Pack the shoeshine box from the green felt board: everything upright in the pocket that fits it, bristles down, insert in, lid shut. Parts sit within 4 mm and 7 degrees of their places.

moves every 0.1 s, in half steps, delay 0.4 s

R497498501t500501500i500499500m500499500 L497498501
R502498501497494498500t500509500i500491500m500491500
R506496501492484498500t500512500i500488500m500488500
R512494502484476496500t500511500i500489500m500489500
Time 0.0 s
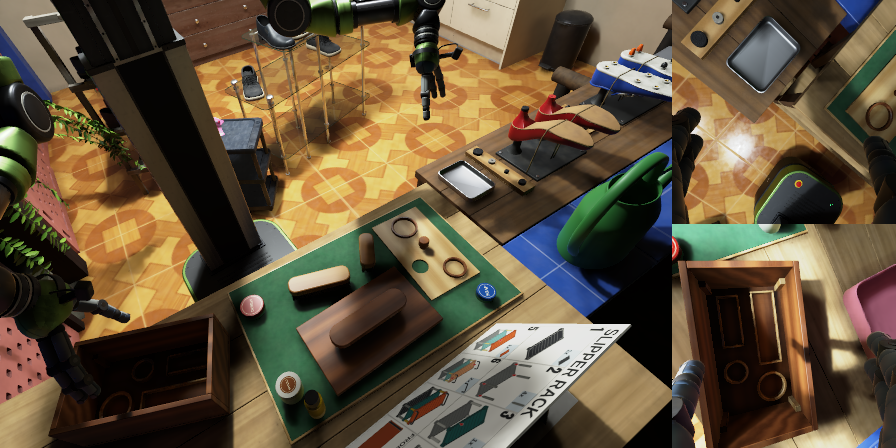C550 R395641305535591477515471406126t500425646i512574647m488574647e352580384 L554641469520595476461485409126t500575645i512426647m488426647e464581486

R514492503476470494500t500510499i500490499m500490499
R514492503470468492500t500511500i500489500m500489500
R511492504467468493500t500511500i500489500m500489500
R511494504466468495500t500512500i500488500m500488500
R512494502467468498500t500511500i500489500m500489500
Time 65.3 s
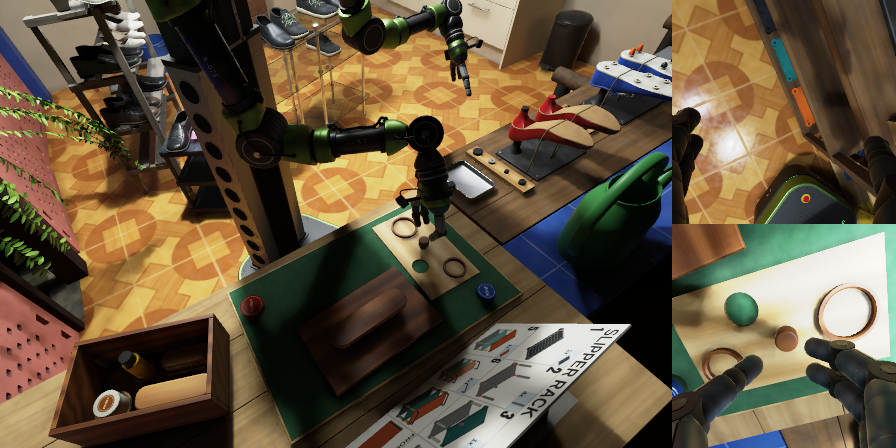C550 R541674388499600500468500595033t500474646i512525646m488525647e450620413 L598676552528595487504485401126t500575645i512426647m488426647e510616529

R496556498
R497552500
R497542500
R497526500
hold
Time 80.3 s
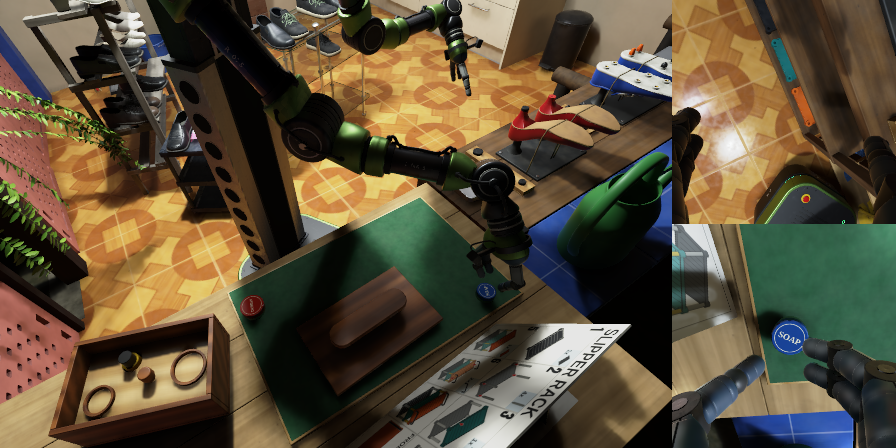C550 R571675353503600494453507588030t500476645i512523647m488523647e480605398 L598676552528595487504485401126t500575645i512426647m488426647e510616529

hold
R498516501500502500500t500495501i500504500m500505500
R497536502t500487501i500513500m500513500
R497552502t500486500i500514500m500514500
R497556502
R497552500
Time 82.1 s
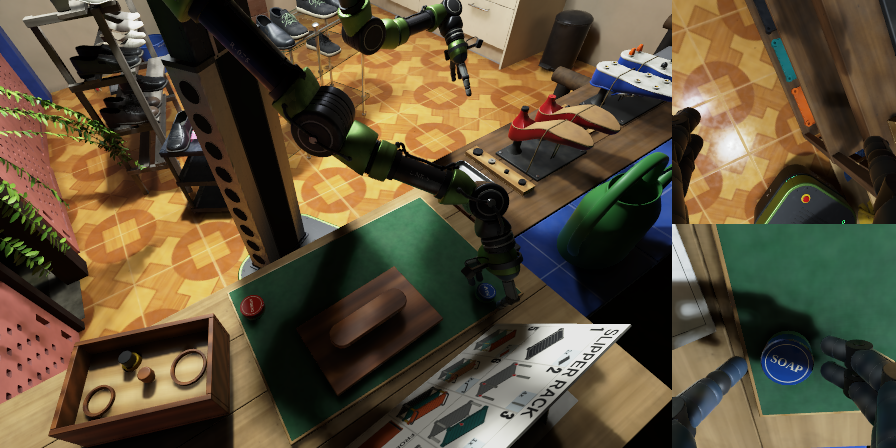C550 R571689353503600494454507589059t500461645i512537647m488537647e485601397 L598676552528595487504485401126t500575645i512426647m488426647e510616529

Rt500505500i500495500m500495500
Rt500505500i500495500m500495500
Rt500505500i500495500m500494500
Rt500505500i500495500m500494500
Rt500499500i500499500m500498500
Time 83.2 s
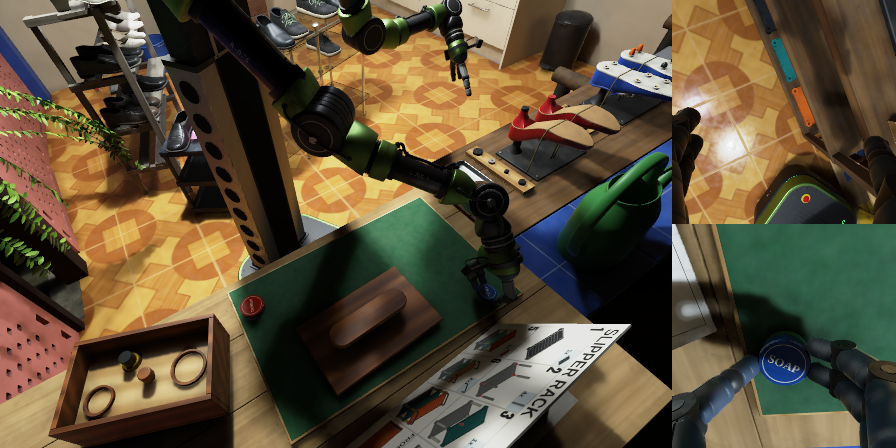C550 R571689353503600494454507589036t500472646i512526647m488525647e485601397 L598676552528595487504485401126t500575645i512426647m488426647e510616529

R488444497500504500500
R473424493498508501500
R451414486500512500500
R427414481500516500500
R406424476500520500500
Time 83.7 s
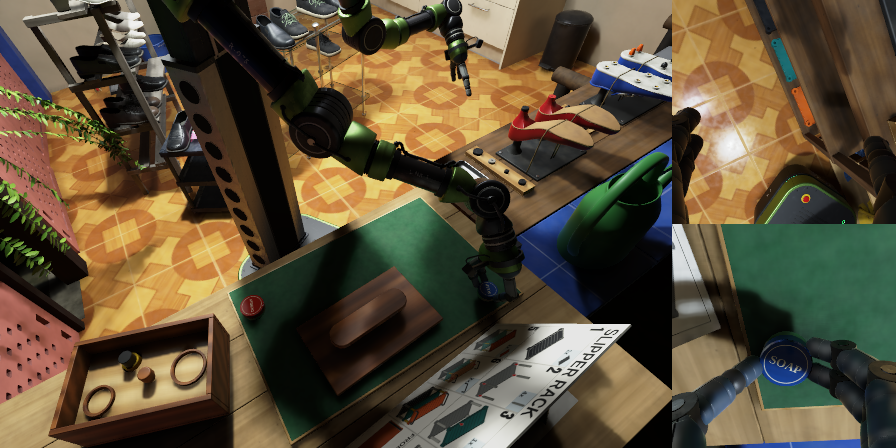C550 R571686353503600494454507589033t500475644i512526646m488525647e484602397 L598676552528595487504485401126t500575645i512426647m488426647e510616529

R395436474501524502500
R389444472501526502500
R386450471501526502500
R382456469500526503500
R382458469500526503500
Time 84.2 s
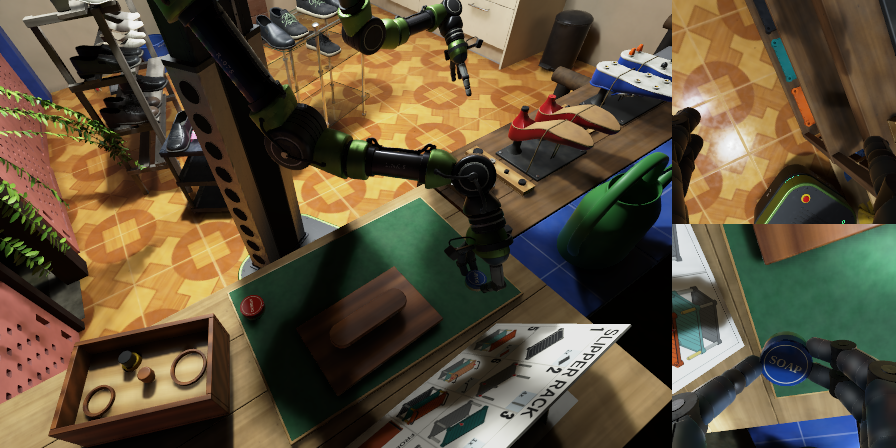C550 R558669350503600493464508593033t500475644i512526646m488525647e470611400 L598676552528595487504485401126t500575645i512426647m488426647e510616529

R382460469500524503500
R382462469500522500500
R390466471500518500500
R405470475500516500500
R431476483500510503500
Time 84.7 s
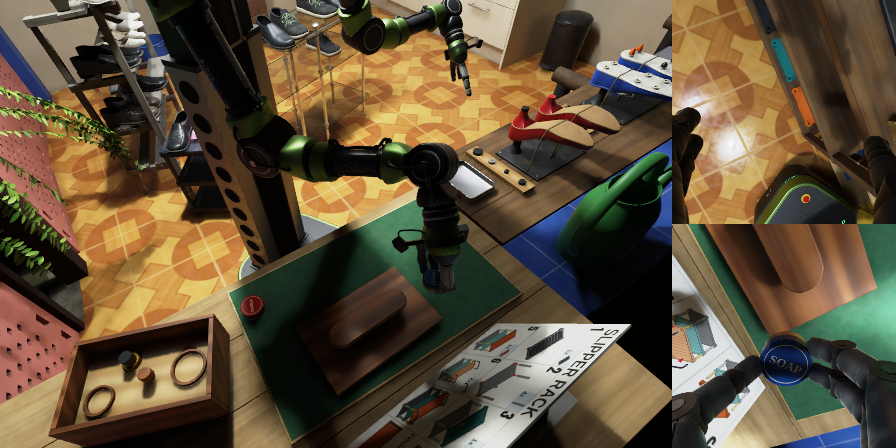C550 R533658344502600493483507598033t500475644i512526646m488525647e454618403 L598676552528595487504485401126t500575645i512426647m488426647e510616530

R461488491500506503500
R484494494
hold
hold
hold
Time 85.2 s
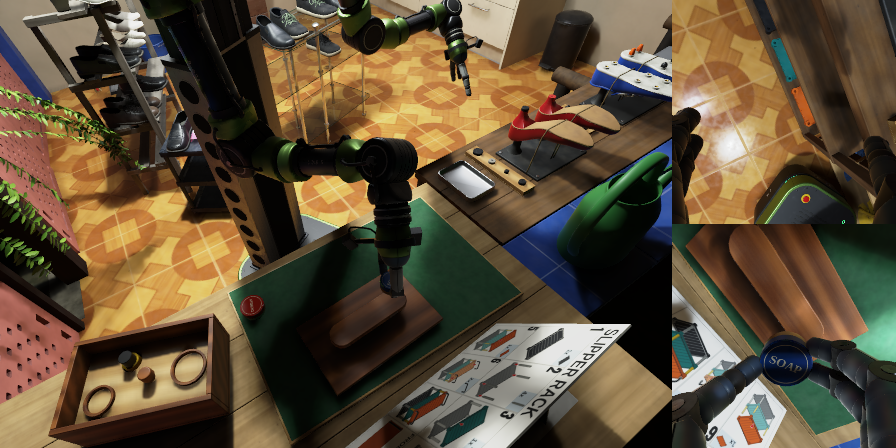C550 R513652340501600493494507600033t500475644i512526646m488525647e442621406 L598676552528595487504485401126t500575645i512426647m488426647e510616530

hold
B497495498
B491485495
B484474492
B477465490
B472458487
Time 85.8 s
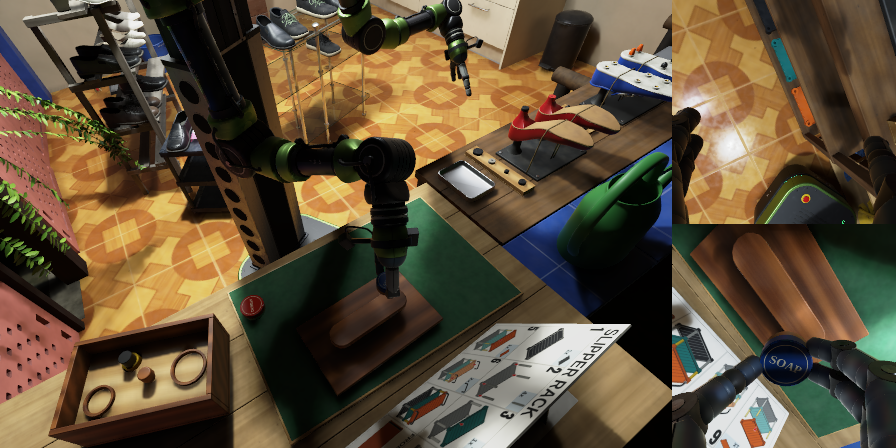C550 R512651339500600493495507600033t500475644i512526646m488525647e442621406 L598676552528595487504485401126t500575645i512426647m488426647e510616530

B469452485
B467448484
B465447484
B466448483
B468450484
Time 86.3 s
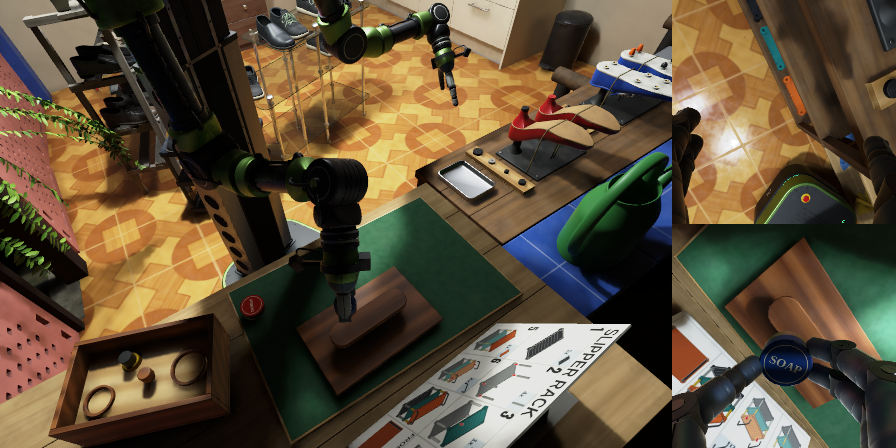C550 R488651327500600493499507600033t500475644i512526646m488525647e423621398 L582675536528595486500485401126t500575645i512426647m488426647e495616519

B471454486
B474461488
B480470490
B487479493
B493489496
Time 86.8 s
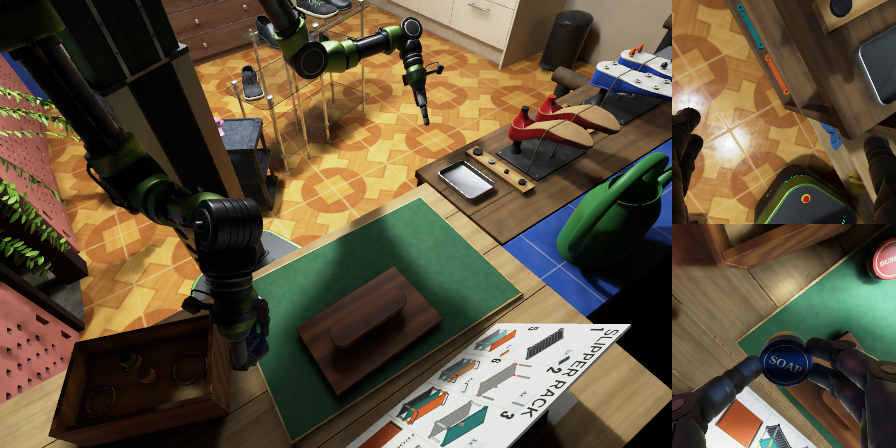C550 R449651309499600493505507600033t500475644i512526646m488525647e389621384 L556675512527595484494485401126t500575645i512426647m488426647e469616500

hold
Rt500513497i500487496m500487496
hold
hold
hold
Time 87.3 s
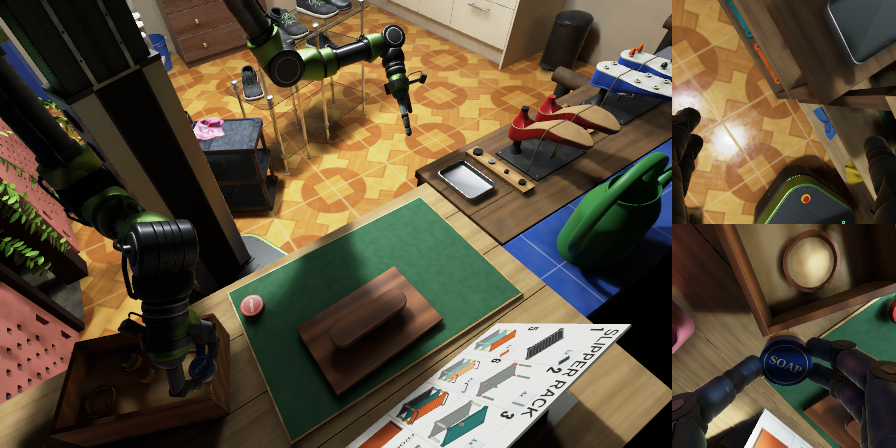C550 R431651302499600493508507599033t500475644i512526646m488525647e371621377 L543675502527595484491486401126t500575645i512426647m488426647e454616491

hold
R497500500
hold
hold
hold
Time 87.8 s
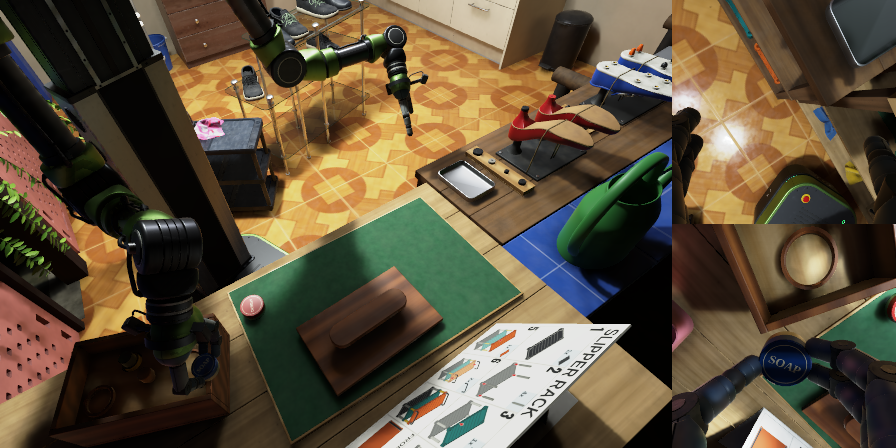C550 R432651302499600493508507599033t500474645i512525646m488525646e371621377 L544676502526595484491485401126t500575645i512426647m488426647e454616491

hold
hold
R469502496500504500500
R438506492500510500500
R403512487500516500500
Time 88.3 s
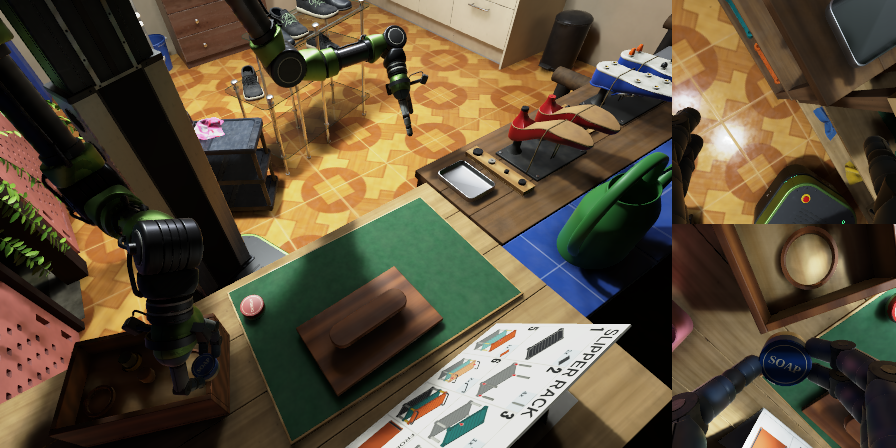C550 R432651302499600493508507599033t500474645i512525646m488525646e371621377 L544676502526595484491485401126t500575645i512426647m488426647e454616491

R383514486500522500500
R370516484500528500500
R368516484500530500500
R368516484500532500500
R368516484500532500500
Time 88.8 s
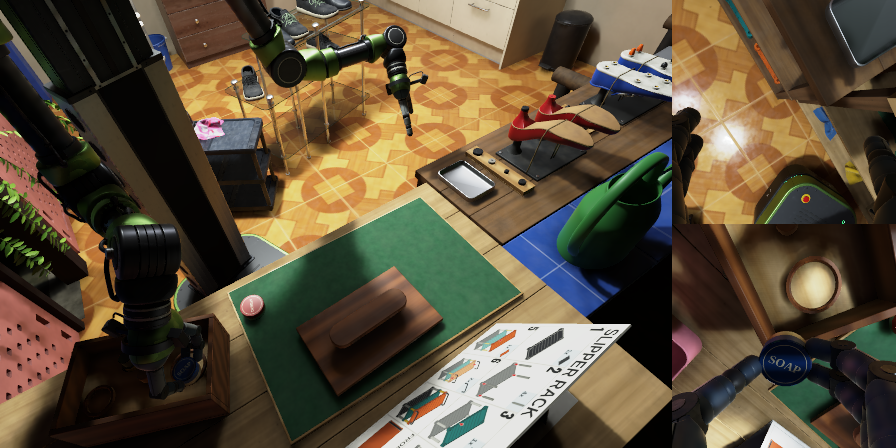C550 R421653301499600493514507599033t500474645i512525646m488525646e366621380 L544676502526595484491485401126t500575645i512426647m488426647e454616491

R369516483500530500500
R372516483500526500500
R386514486499522501500
R406512490499516501500
R439506494499510501500
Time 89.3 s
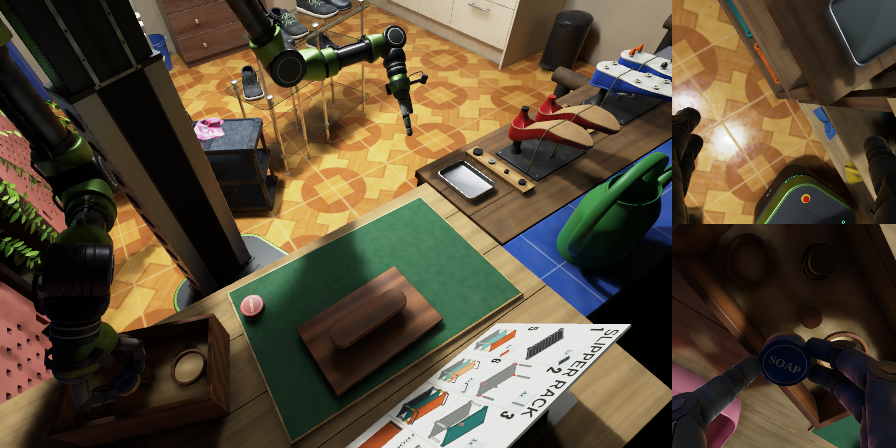C550 R393656298498600494536506593033t500474645i512525646m488525646e358622389 L544676502526595483491485401126t500575645i512426647m488426647e454616491

hold
hold
R497500500
hold
hold
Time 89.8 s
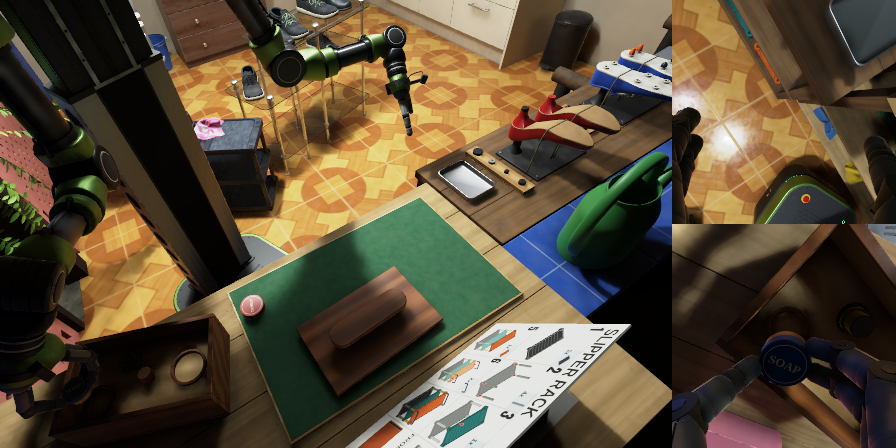C550 R373659296498600494548507587033t500474645i512525646m488525646e356622395 L544676502526595484491485401126t500575645i512426647m488426647e454616491

R497516503
R497532503
R497548503
R497554503
R499554501
R499548501
R499538501
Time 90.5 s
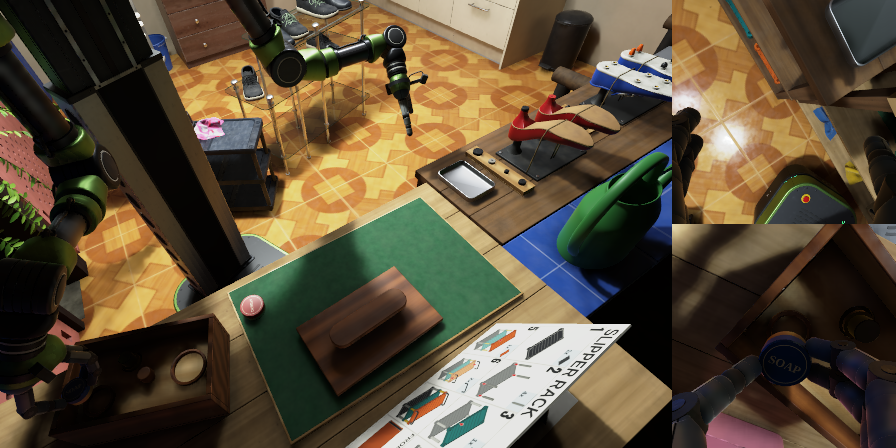C550 R372661296497600494548507587033t500474645i512525646m488525646e356622396 L544676502526595484491485401126t500575645i512426647m488426647e454616491

R499530501
R497518500
hold
hold
hold
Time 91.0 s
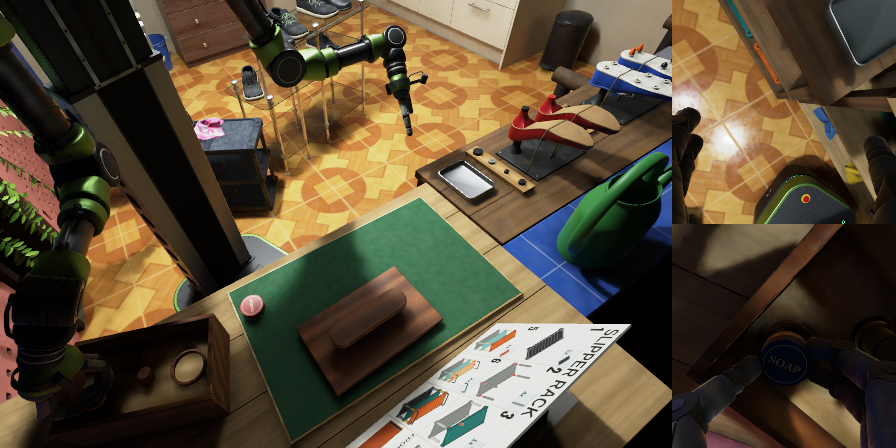C550 R372672297497600494548507587033t500474645i512525646m488525646e355622397 L544676502526595484491485401126t500575645i512426647m488426647e454616491

Rt500507499i500494499m500494499
Rt500501500i500499500m500499500
Rt500499500i500502500m500502500
Rt500498500i500503500m500503500
Rt500497500i500504500m500504500
R499502501t500497499i500504500m500504500
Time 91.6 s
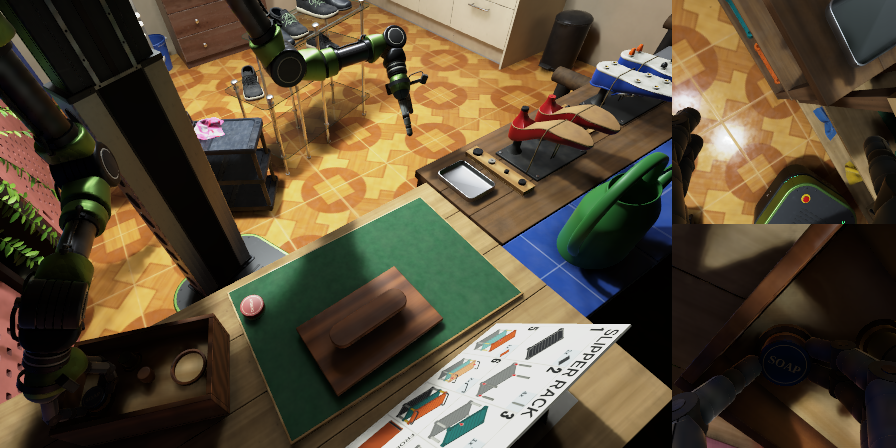C550 R372674297497600494548507587034t500474645i512525646m488524646e355622397 L544676502526595484491485401126t500575645i512426647m488426647e454616491

Ri500505500m500505500
hold
Rm500504500
Ri500501500m500504501
R499488499t500499501
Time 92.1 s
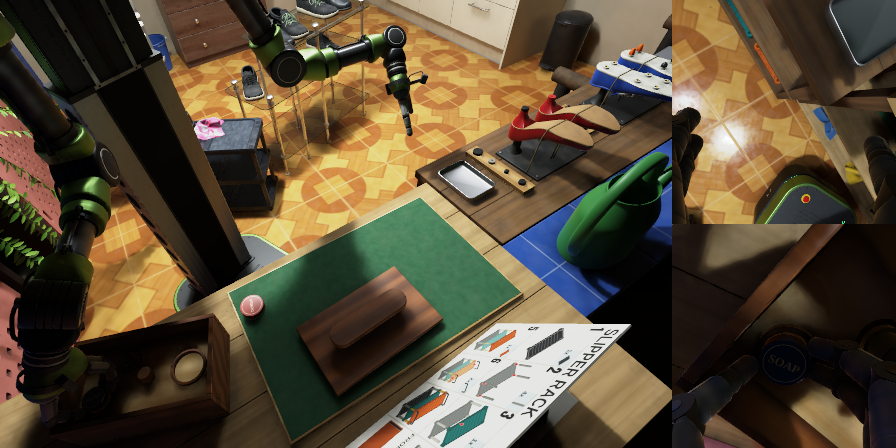C550 R372674296497600494548507587040t500470645i512528646m488527646e355622397 L544676502526595484491485401126t500575645i512426647m488426647e454616491

R499466499i500500501m500500501
R503438503497498500500
R512414513494496500500
R533412532489490500500
R558426556483486497500
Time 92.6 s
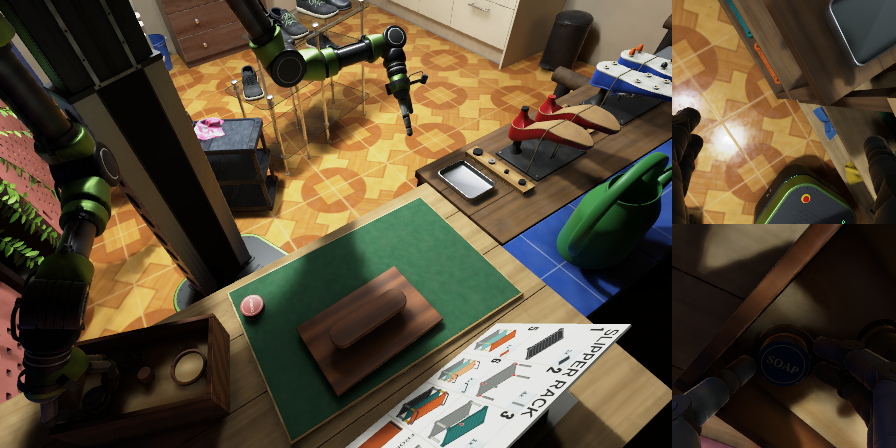C550 R372674297497600494548507587046t500468645i512531646m488532646e355622397 L544676502526595484491485401126t500575645i512426647m488426647e454616491

R578450575479480495500
R590472585479478492500
R596488588481474491500
R598498587485474490500
R597504587492472491500
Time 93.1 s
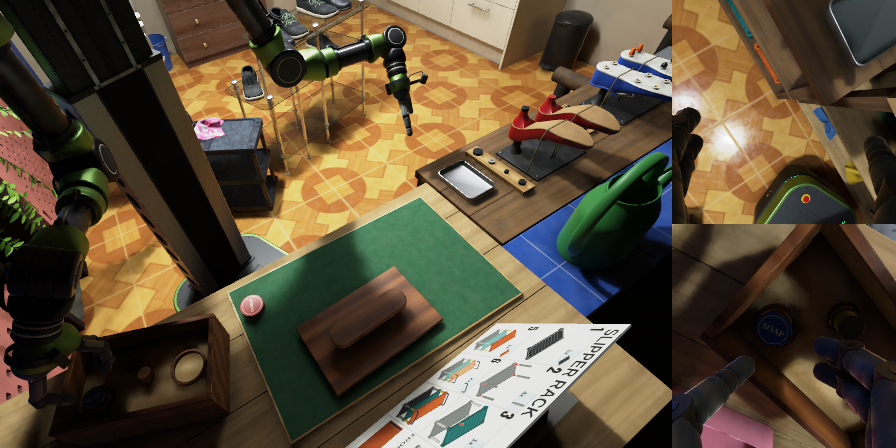C550 R378658301498599487544512589047t500468646i512531647m488531647e352621401 L544676502526595484491485401126t500575645i512426647m488426647e454616491

R599508588499472493500
R599512588506472497500
R600516587511472503500
R600522584517472509500
R599530583522474518500
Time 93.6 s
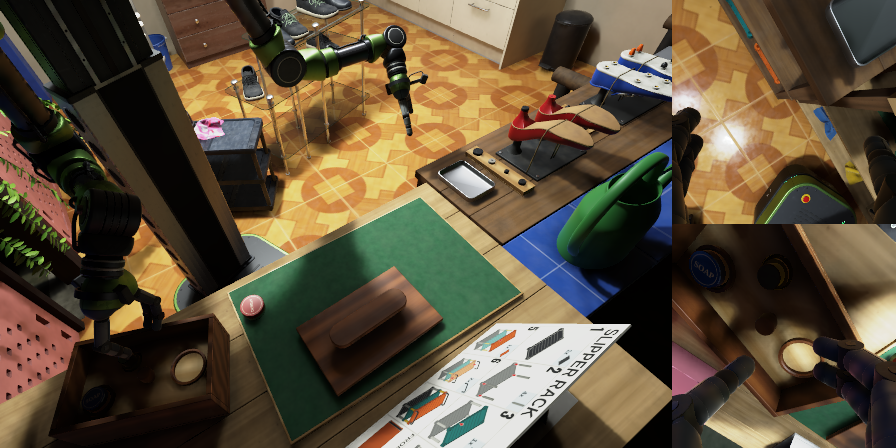C550 R399655319506596474529523593046t500468646i512531647m488531647e337618407 L544676502526595484491485401126t500575645i512426647m488426647e454616491

R595544578526476525500
R588560571526480531500
R572572559523484531500
R548576540519490526500
R525564523514496517500
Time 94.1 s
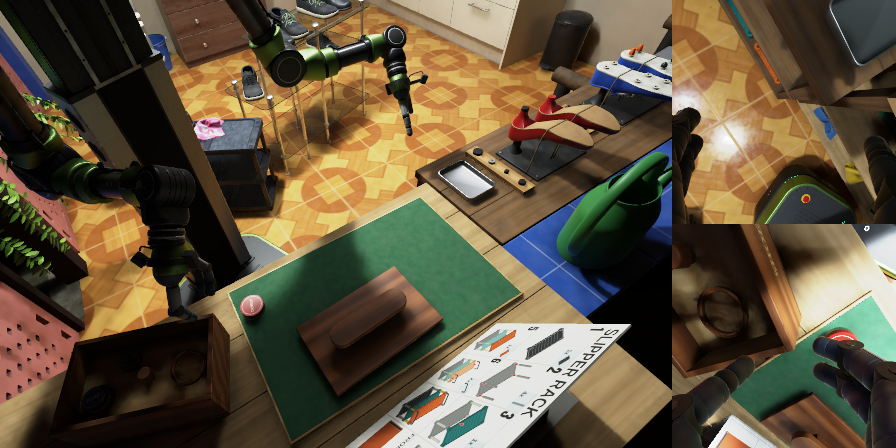C550 R421659337507598483508517598046t500468646i512531647m488531647e340620395 L544676502526595484491485401126t500575645i512426647m488426647e454616491

R510538510
hold
R497502500500500500500
hold
R499500499
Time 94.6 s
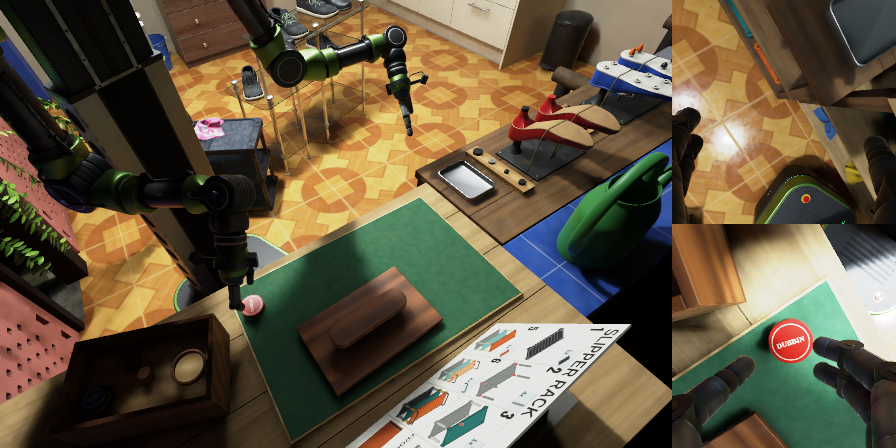C550 R436673349487599498496502600046t500468646i512531647m488531647e358622388 L544676502526595484491485401126t500575645i512426647m488426647e454616491

hold
R499502499t500496500i500504500m500504500
R497516500t500488500i500512500m500512500
R497534500501498499500t500487500i500513500m500513500
R497550500
R497558500
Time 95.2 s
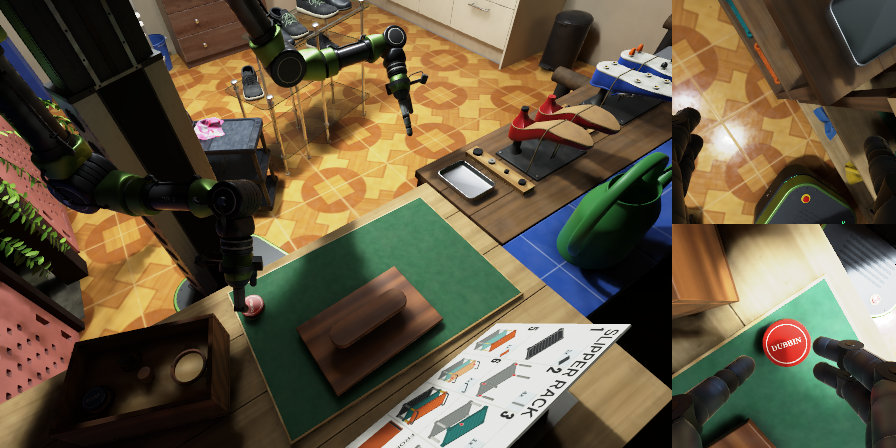C550 R436675349486599499496500600046t500468646i512531647m488531647e359622387 L544676502526595484491485401126t500575645i512426647m488426647e454616491

R497554500
R497544500
R499526499
R497512500
hold
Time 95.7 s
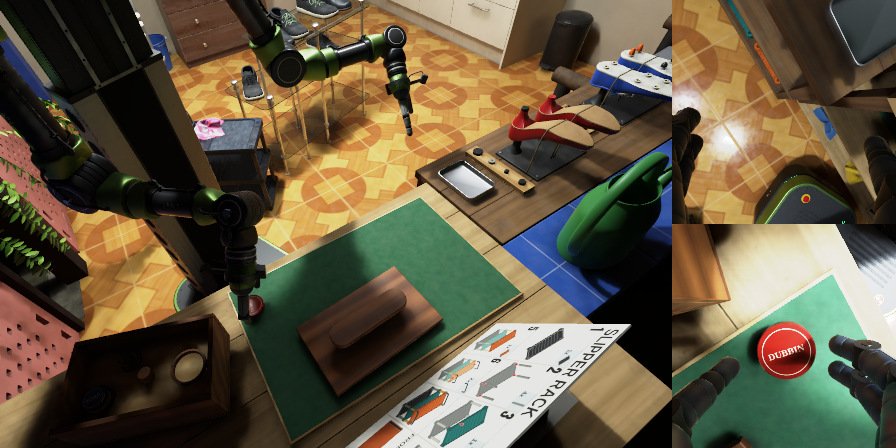C550 R436684349486599499495500600072t500455646i512544647m488544647e359622387 L544676502526595484491485401126t500575645i512426647m488426647e454616491

R497500500
hold
hold
Rt500505500i500495500m500495500
hold
Rt500505500
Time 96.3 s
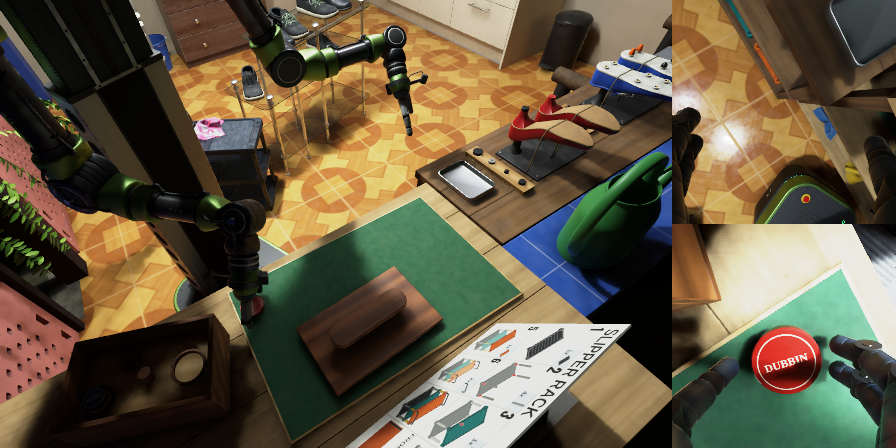C550 R436689349486599499495500600073t500454646i512544647m488544647e360622387 L544676502526595484491485401126t500575645i512426647m488426647e454616491

Rt500505500i500495500m500495500
Rt500505500i500495500m500495500
Rt500505500i500495500m500495500
Rt500505500i500495500m500495500
Rt500505500i500495500m500495500
Rt500505500i500495500m500495500
Rt500501500i500499500m500494500
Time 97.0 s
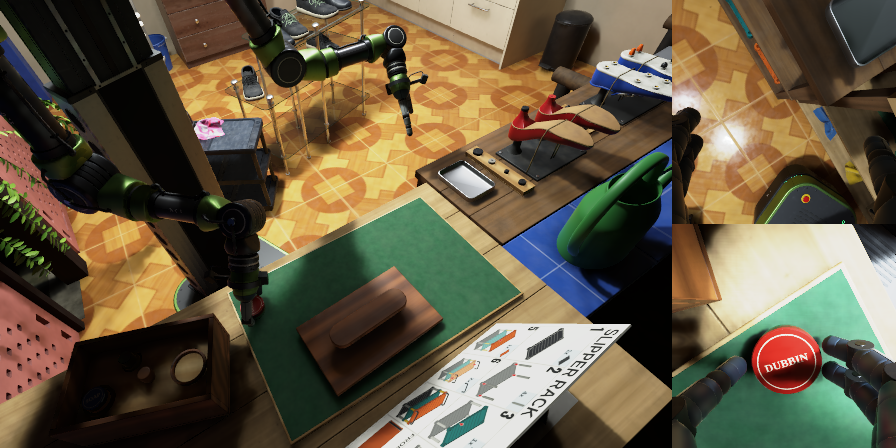C550 R436689349486599499495500600059t500462646i512538647m488538647e360622387 L544676502526595484491485401126t500575645i512426647m488426647e454616491

Rt500506499i500496499m500496499
Rt500512497i500491498m500492498
Rt500517495i500487497m500488497
Rt500516496
R497488500t500516496i500487497m500487497
R497468500
R497440497500502500500
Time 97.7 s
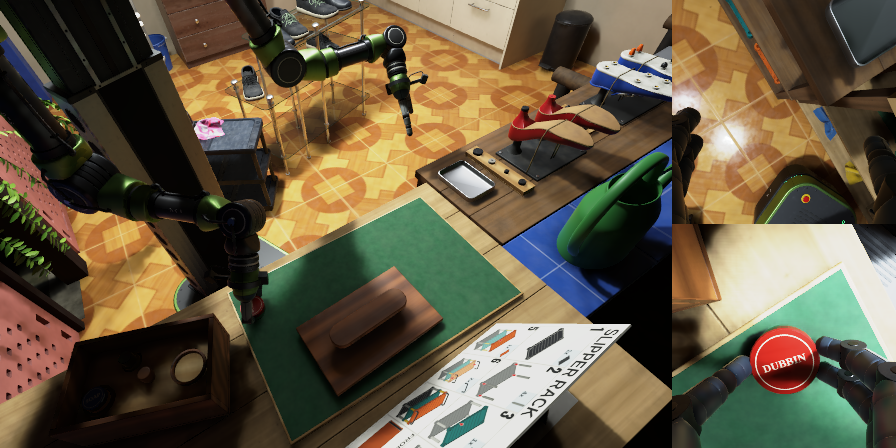C550 R436689349486599499495500600049t500467645i512533647m488532647e360622387 L544676502526595484491485401126t500575645i512426647m488426647e454616491

R496416496
R493396490500504500500
R489384485500506500500
R483382473500506500500
R473388457501506501500
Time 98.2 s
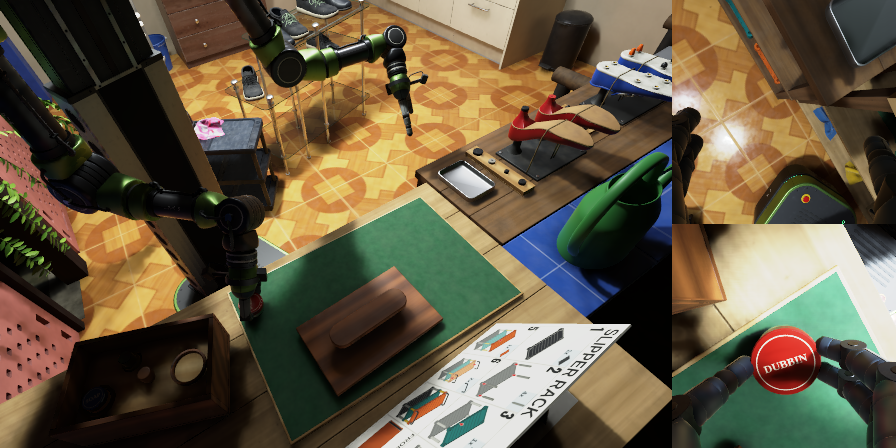C550 R436684349486599499495500600047t500468645i512533647m488532647e359622387 L544676502526595484491485401126t500575645i512426647m488426647e454616491

R461404438501506501500
R450426420500508500500
R442452406499508501500
R438478396499508501500
R436500393499506501500
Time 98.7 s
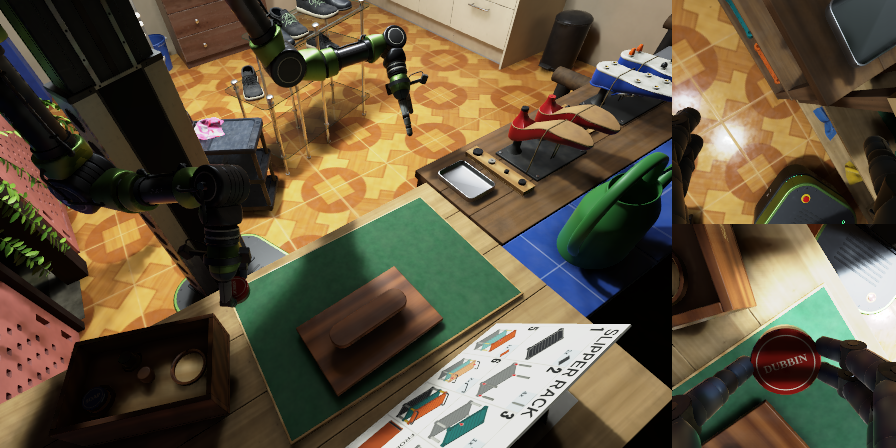C550 R434660345487599500499500600047t500468645i512533647m488532647e360622387 L544676502526595483491485401126t500575645i512426647m488426647e454616491

R436516393499506501500
R444532408
R456546429
R470544457499502499500
R482530478
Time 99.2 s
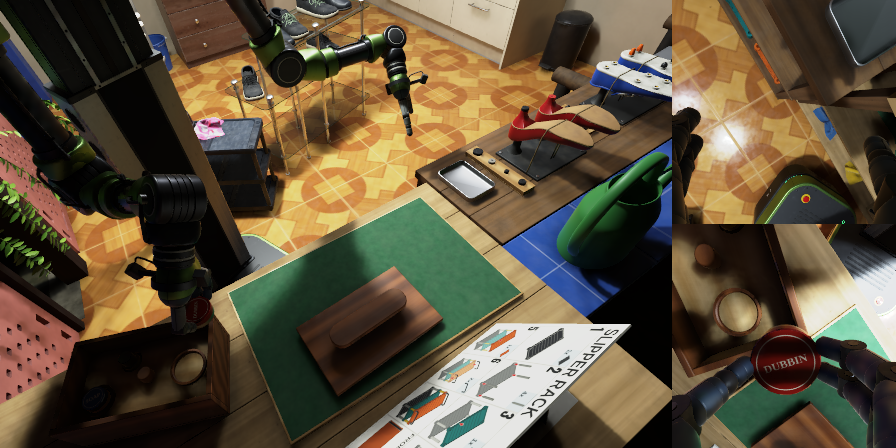C550 R422651325486599501505499600047t500468645i512533647m488532647e361622386 L544676502526595483491485401126t500575645i512426647m488426647e454616491

hold
hold
R500500500
hold
hold
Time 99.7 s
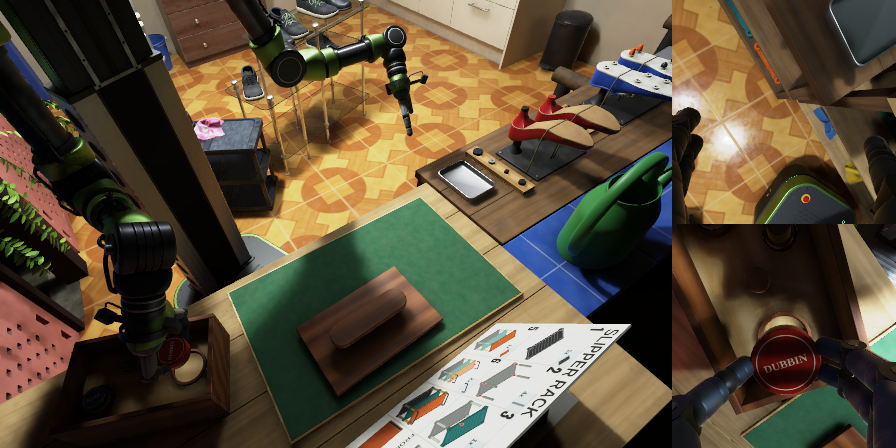C550 R413658311486599502507499600047t500468645i512533647m488532647e361622386 L544676502526595484491485401126t500575645i512426647m488426647e454616491

hold
R497516500
R499532501
R497548503
R499554501500498500500
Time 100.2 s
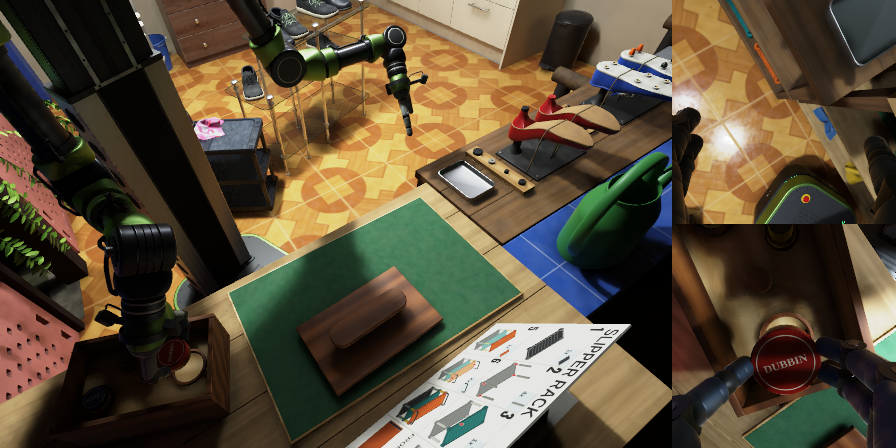C550 R413659311487599501507500600047t500468645i512533647m488532647e360622386 L544676502526595484491485401126t500575645i512426647m488426647e454616491

R499554501
R497550500
R497540500
R497530500
R497518500
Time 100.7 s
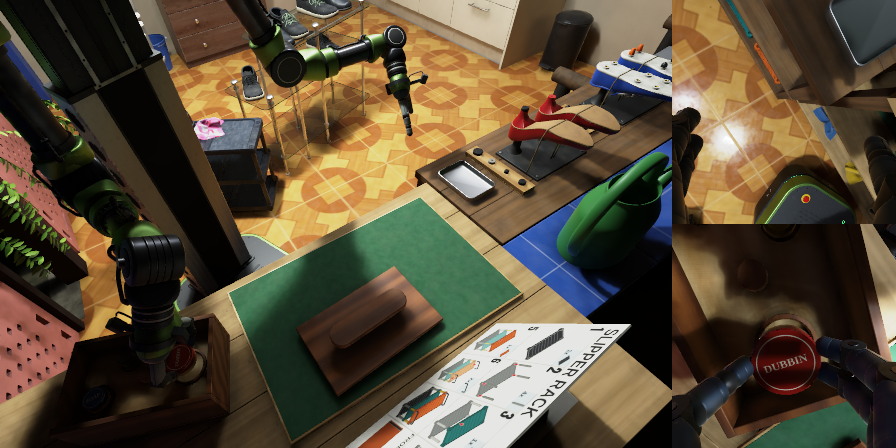C550 R413667311486599501507500600047t500468645i512533647m488532647e359622387 L544676502526595484491485401126t500575645i512426647m488426647e454616491

hold
hold
hold
Rt500508499i500493499m500493499
Rt500501500i500500501m500500501
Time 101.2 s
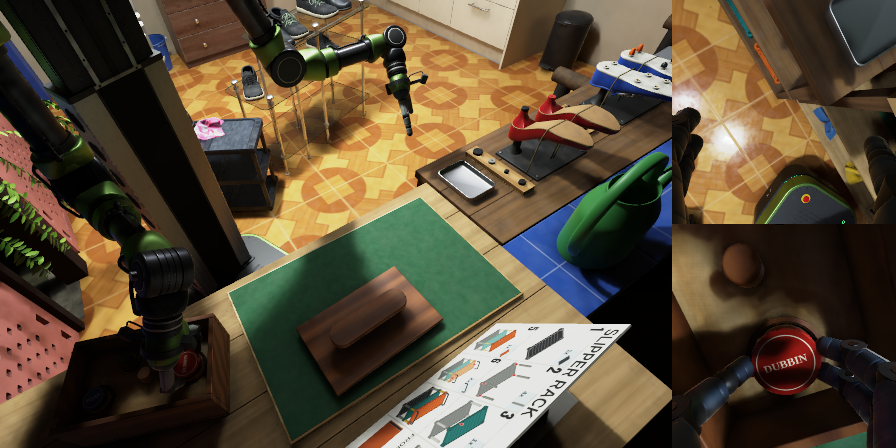C550 R413674311486599501506500600047t500468645i512533647m488532647e359622387 L544676502526595484491485401126t500575645i512426647m488426647e454616491

Rt500499500i500502500m500502500
Rt500498500i500503500m500503500
Rt500497500i500504500m500504500
Rt500494500i500505500m500506500
Ri500503500m500506500
hold
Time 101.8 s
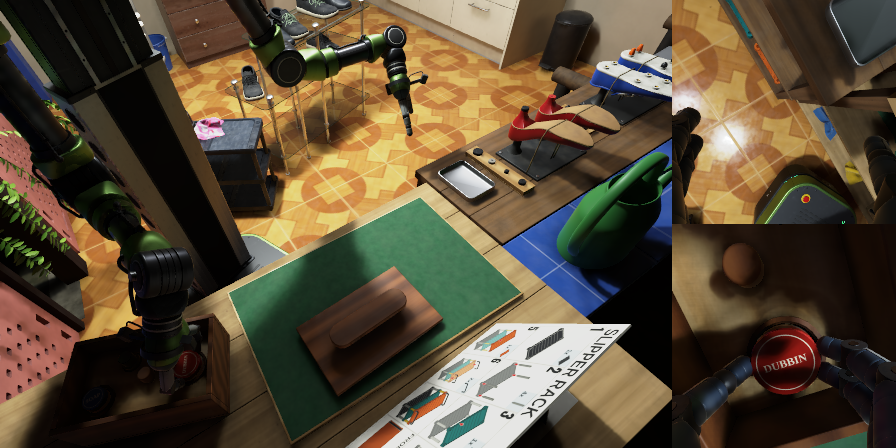C550 R413674311487599501506499600051t500466645i512535647m488533647e359622387 L544676502526595484491485401126t500575645i512426647m488426647e454616491

Rm500501500
hold
R497486500
R497466500
R508442503497498497500
R527422511492494494500
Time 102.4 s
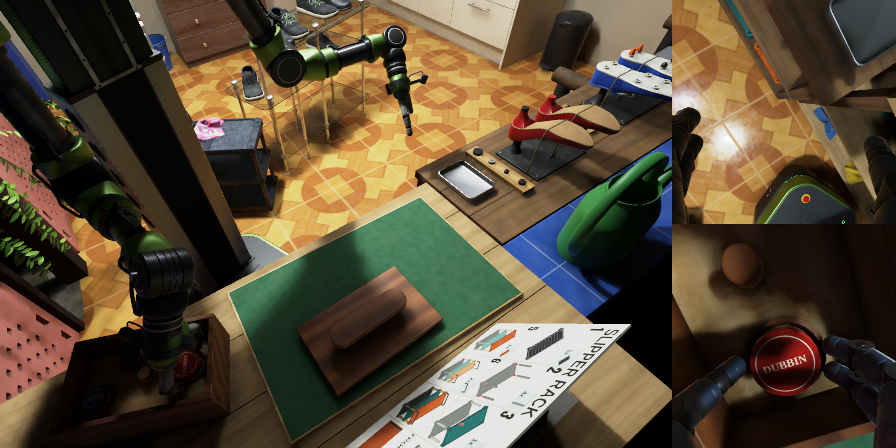C550 R413674311486599501506500600062t500460645i512539647m488540646e359622387 L544676502526595484491485401126t500575645i512426647m488426647e454616491

R556424519486488488500
R585442530484482482500
R608470536484478480500
R620490541482474478500
R623504541487472480500
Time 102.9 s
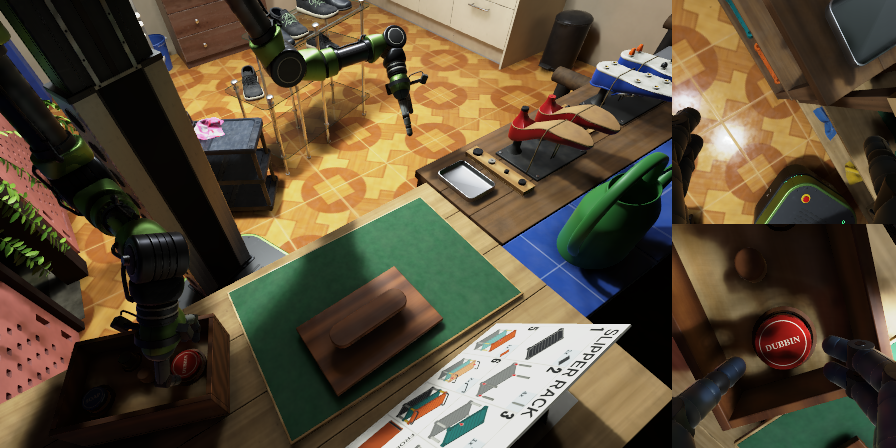C550 R416664312489599498504503600062t500460645i512539647m488539646e359622387 L544676502526595484491485401126t500575645i512426647m488426647e454616491

R623512541488470481500
R623516541492470486500
R625520540496470490500
R626518538500470494500
R626520538503470497500
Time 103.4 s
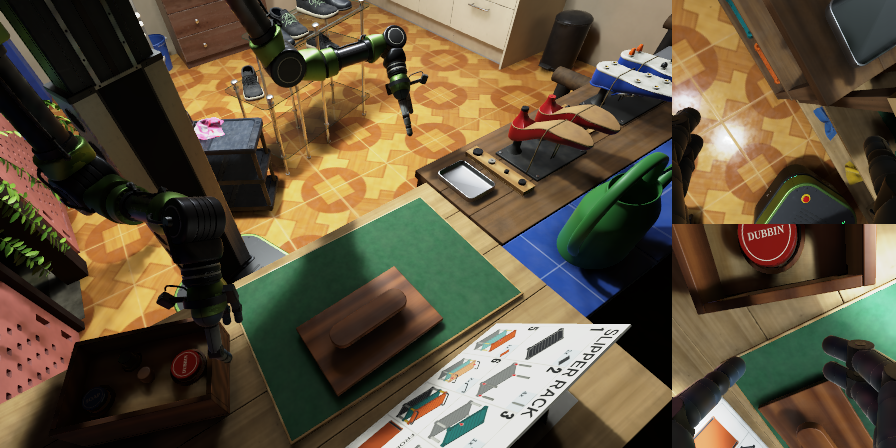C550 R441659319504599484488516598062t500460645i512539647m488539646e361622386 L544676502526595484491485401126t500575645i512426647m488426647e454616491

R626518538504470502500
R625518540505470506500
R626516538507472510500
R623518538508474512500
R615516535508480512500
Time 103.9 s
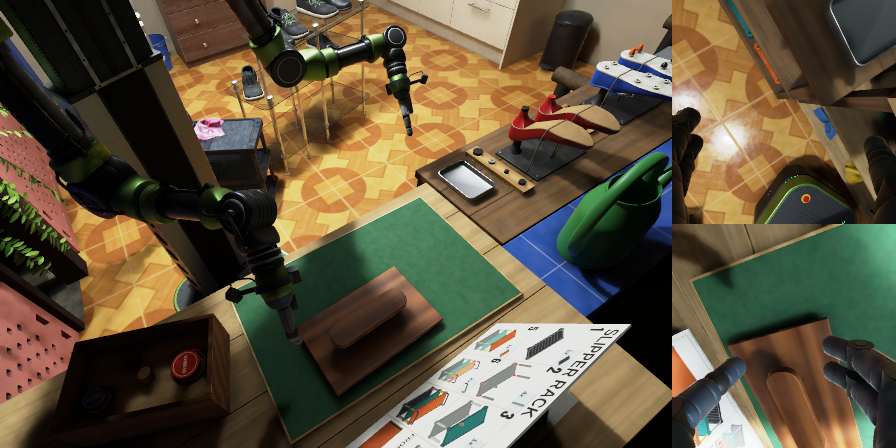C550 R469664327512598484467519593062t500460645i512539647m488539646e373621382 L544676502526595484491485401126t500575645i512426647m488426647e454616491

R599512530505484509500
R571508524504488504500
R538502514
hold
R500498500
